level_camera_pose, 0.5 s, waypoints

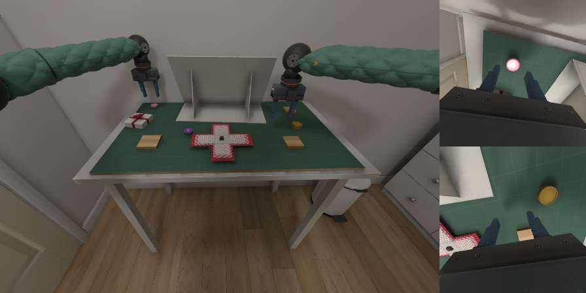R 253 331 607, 0 100 0, 100 0 2, 59. L -347 329 815, 0 100 0, 100 0 2, 53. Base. Head -1 39. Camera 413, 0 64 77, 100 0 0
R563583402500600500600500502059 L413582454500600500600500502053 B500500500 E500500

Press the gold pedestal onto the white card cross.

R586583406499600500600501502059 L413582454500600500600500501053
